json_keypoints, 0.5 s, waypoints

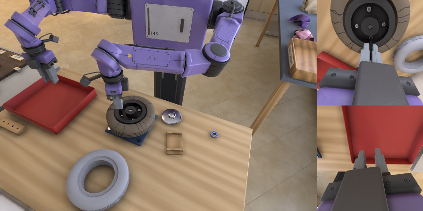R 431 -420 172, 0 0 -100, 0 -100 0, 25. L 476 -116 142, 0 0 -100, 95 32 0, 8. Base. Camera 898 123 637, -67 -13 -73, -22 98 2
{"right": {"points": [430.9, -419.7, 291.8, 430.7, -397.5, 171.8, 430.9, -442.1, 171.8]}, "left": {"points": [476.7, -116.0, 262.3, 489.8, -111.1, 142.3, 463.2, -120.1, 142.3]}, "base": [0.0, 0.0, 0.000]}

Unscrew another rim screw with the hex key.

{"right": {"points": [431.2, -419.8, 291.6, 431.0, -397.6, 171.6, 431.1, -442.1, 171.6]}, "left": {"points": [482.1, -111.7, 263.2, 483.0, -101.9, 143.2, 480.2, -121.7, 143.3]}, "base": [-0.1, 0.0, 0.000]}
